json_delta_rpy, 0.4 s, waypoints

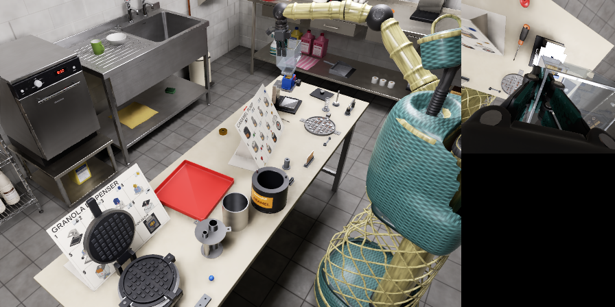R 936 -165 1207, -4 -10 -99, 41 -91 8, 3. Base. Camera -279 1267 2077, 57 -49 -66, -66 -75 -1

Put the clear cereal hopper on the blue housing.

{"arm": {"position": {"x": -0.8, "y": 1.1, "z": -6.4}, "rotation": {"roll": -0.1, "pitch": 0.0, "yaw": -0.3}, "grip": 0.00}}
